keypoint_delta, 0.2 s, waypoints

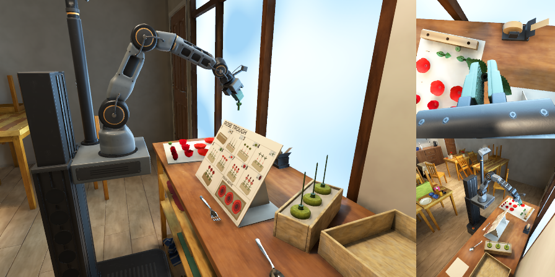R 152 142 1198, 54 74 40, 58 1 -81, 10. Base. Camera 500, 0 28 96, 100 0 0

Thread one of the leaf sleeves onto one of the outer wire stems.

R511484440512502482498502496 B500500500
